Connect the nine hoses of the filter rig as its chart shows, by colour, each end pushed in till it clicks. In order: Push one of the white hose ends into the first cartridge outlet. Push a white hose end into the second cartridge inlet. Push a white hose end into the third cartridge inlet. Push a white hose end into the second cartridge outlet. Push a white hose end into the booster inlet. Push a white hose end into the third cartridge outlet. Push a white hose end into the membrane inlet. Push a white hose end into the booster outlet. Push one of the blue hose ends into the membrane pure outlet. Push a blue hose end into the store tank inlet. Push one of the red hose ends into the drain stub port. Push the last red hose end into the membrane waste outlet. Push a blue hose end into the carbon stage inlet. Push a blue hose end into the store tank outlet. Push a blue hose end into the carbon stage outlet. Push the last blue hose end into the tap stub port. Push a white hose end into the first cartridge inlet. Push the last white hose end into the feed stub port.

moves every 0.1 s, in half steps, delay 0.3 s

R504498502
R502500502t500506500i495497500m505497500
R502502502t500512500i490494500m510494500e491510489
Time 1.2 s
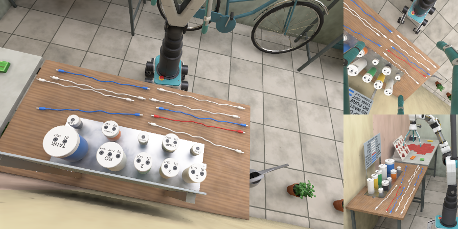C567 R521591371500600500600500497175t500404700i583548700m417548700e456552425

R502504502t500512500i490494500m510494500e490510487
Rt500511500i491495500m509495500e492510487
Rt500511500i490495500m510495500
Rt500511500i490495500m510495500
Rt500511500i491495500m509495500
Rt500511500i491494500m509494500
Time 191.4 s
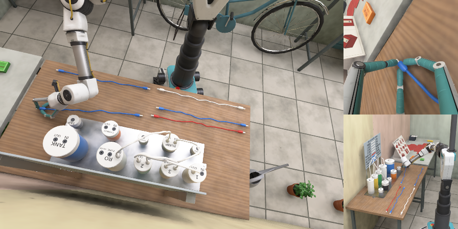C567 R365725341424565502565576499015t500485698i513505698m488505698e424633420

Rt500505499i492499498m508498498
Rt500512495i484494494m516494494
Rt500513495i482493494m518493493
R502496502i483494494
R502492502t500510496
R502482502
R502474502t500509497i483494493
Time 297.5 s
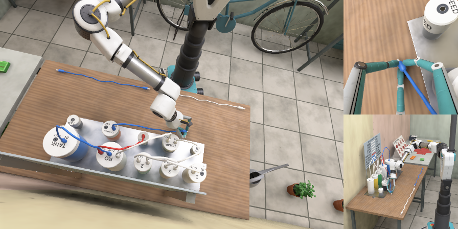C567 R544722318547588496426537443009t500489698i510506698m490505699e449615375

hold
R502488502
hold
hold
R496474503500496502500
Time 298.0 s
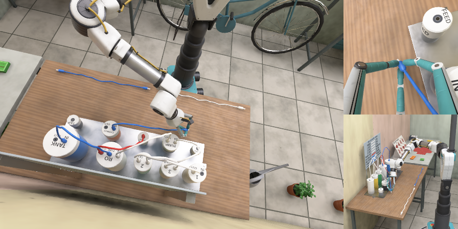C567 R544716318547588496426537443009t500489698i510505698m491505699e447611376

R487450506500492504500
R460430511499486508500
R432426516497480510500
R407428523496474514500t500512495m522490490
R390432525494468515500e449466556
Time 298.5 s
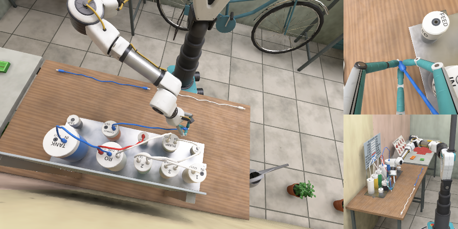C567 R542712319546589497427536441009t500489698i510505698m491505699e446610376

R384434528494464519500e451466558
R381436530494462519500e454470559
R381438530491460521500e454478563
R381438530489458521500e456484565
R381442530487456521500e455490569
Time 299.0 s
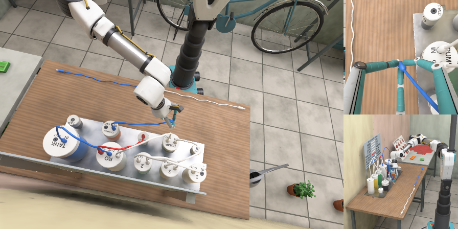C567 R521698323537593501437526427009t500489697i511505698m491505699e437603386

R382444528486456518500e459496572
R386446528486456518500e460500576
R386448528484458518500t500512496i477489490m522491490e464506578
R386448526482458516500e466510582
R386448522482458516500
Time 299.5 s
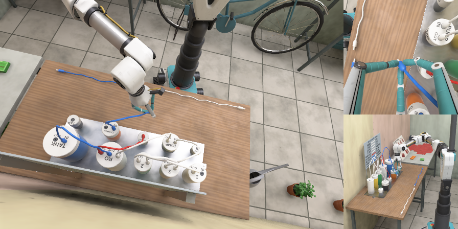C567 R498688328525597502457513411009t500489697i511505698m491505699e428599400

R385450520480458514500
R383450518480458512500
R379454513479458509500
R376454507477458509500
R375458497477458507500
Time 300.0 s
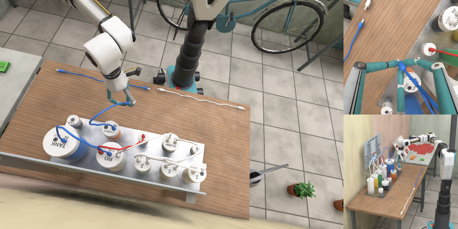C567 R472677333514599494488496401009t500489697i511505699m491505698e420601417

R373462482477458507500
R376470461477458505500
R378478443477458503500
R384484429476460501500
R386488424478464499500
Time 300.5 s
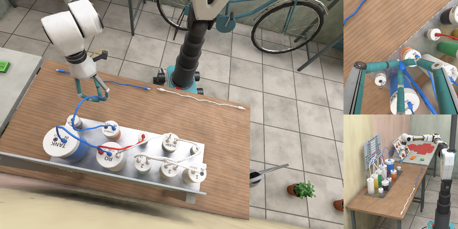C567 R448669332513598483515482403009t500489697i511505699m491505698e417605433

R395496419478466499500
R404504414480470498500
R416510415482474498500
R425514420484478498500t501511497i477490490m522491490
R436518428488482499500
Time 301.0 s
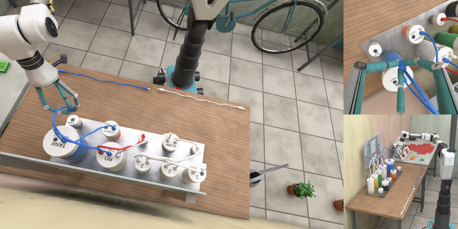C567 R422667316520594472542466416009t500489697i511505699m491505698e417604429

R450522435490486499500
R470528446
R489532458496496501500
R503532472
R508528483
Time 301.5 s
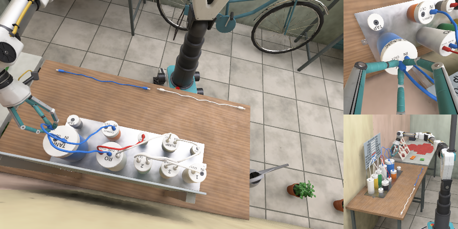C567 R408671299527591468552458426009t500489698i511505699m491505698e422601411

R509518491
Rt501511496i476491489
Re508484485
hold
hold
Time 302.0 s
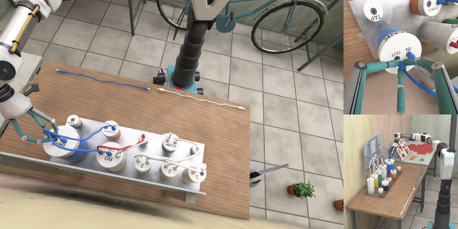C567 R408677293527590467554457427009t500489698i511505698m491505698e426602403

hold
hold
hold
R503498504
R503500506
R503504506
